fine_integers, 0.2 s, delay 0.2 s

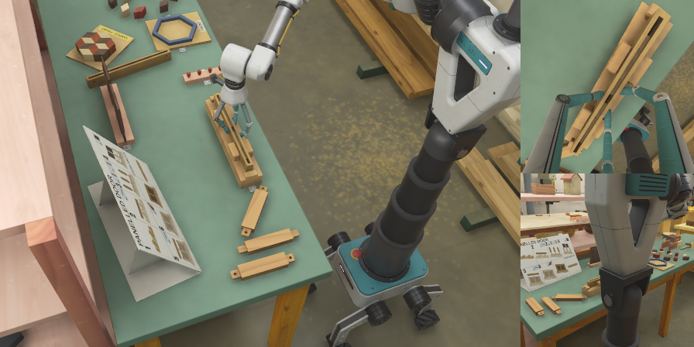R 474 -399 78, 2 0 -100, -100 0 -2, 36, tips 0 -13 201, 25 16 200, -26 16 200. Base. Camera 877 653 1374, -26 -53 -80, -93 37 6
47403,-39939,7761,-22178,22118,-233,3615,0,-1286,20119,2533,1647,19965,-2570,1615,19973,0,0,0

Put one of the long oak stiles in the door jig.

47406,-39938,7740,-22176,22118,-239,7653,0,-3545,20435,4440,2737,20038,-4475,2703,20044,10,-4,3
